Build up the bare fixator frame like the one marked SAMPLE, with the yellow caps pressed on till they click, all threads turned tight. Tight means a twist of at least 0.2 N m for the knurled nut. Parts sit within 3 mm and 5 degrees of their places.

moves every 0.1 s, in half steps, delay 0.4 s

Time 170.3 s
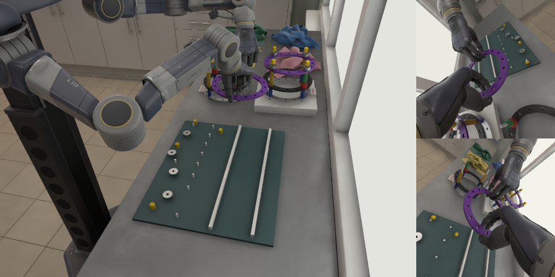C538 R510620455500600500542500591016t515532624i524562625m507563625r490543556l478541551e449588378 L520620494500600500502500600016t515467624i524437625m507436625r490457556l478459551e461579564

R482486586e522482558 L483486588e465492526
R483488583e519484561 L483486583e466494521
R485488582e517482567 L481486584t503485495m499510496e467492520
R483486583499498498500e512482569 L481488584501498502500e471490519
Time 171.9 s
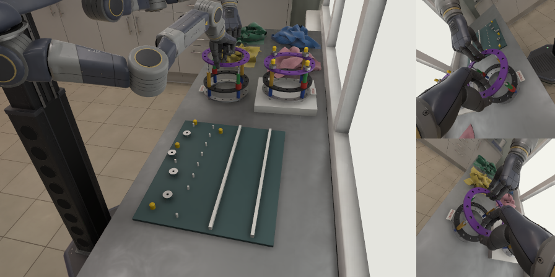C538 R502618510500600500540500592016t515532624i524562625m507563625r490543556l478541551e458579417 L510618548500600500499500600016t515468624i524438625m506436625r490457556l478459551e439578579

hold
R498498494 L497496497
L497496497
R497498497
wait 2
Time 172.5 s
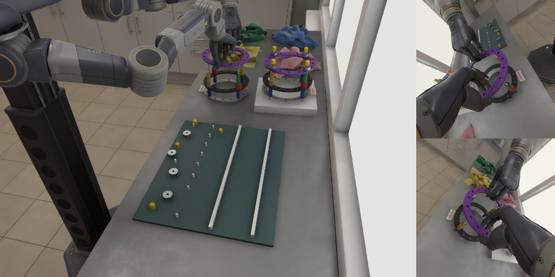C538 R502618510500600500540500592016t515532624i524562625m507563626r490543556l478541551e458579417 L510618548500600500499500600016t515468624i524438625m506436625r490457556l478459551e439578579

R495498498499500498500 L497498499499500498500
R495500498500500494500 L497500499500500494500
R496502500500500494500 L497502499499500492500
R496504500 L496502500
R497506497499500498500 L496504500
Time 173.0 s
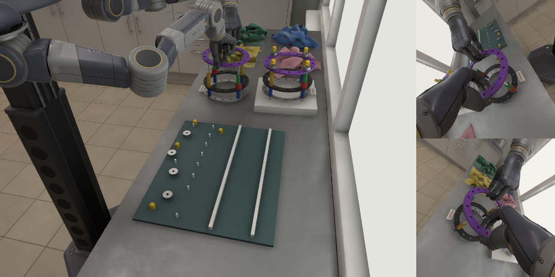C538 R502618510500600500540500592016t515532624i524562625m507563626r490543556l478541551e458579417 L510618548500600500499500600016t515468624i524438625m506436625r490457556l478459551e439578579

R497506497 L497506497
R497506497 L498506496
R497506499 L497506499
R497506499 L497506499
